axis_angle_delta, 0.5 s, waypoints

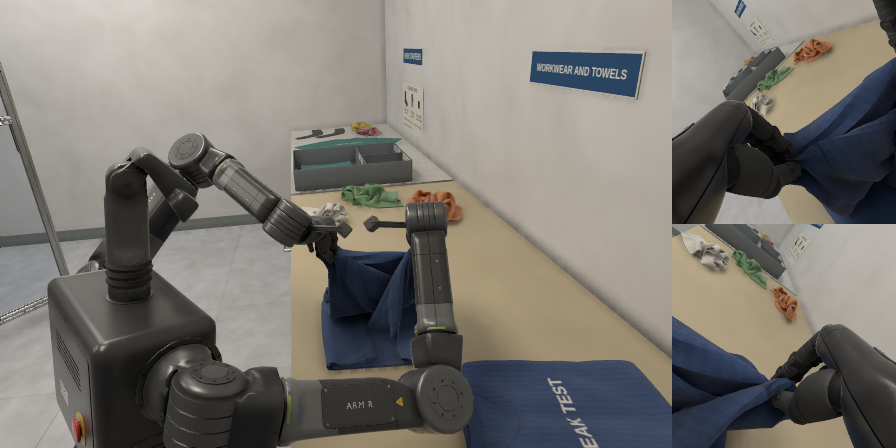R 645 -102 1005, 28 23 -93, 73 58 36, 2, tips 14 37 125, 21 53 126, 5 55 126, -12 46 121, -27 49 109. L 495 28 1012, 31 17 -94, -81 -46 -35, 0, tips 18 -39 124, 23 -54 126, 5 -47 126, -13 -47 122, -28 -49 109. Base. Camera -88 -683 1458, 60 70 -37, 74 -67 -6

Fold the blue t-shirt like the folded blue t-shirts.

right position: 2.6 3.6 4.2; rotation: 0.61 -0.79 0.02 6.4; gripper: 0.0; thumb: 0.6 3.7 -1.9; index: -0.2 -2.2 -1.0; middle: 0.0 -1.0 -0.6; ring: 0.1 -0.3 -0.2; little: 0.0 0.0 0.0
left position: 2.4 3.6 4.6; rotation: 0.50 -0.87 -0.01 6.7; thumb: 0.1 -3.3 -1.7; index: -0.4 2.2 -1.1; middle: 0.0 1.0 -0.6; ring: 0.0 -0.1 0.0; little: 0.0 -0.1 0.0
base: 0.0 0.0 0.0
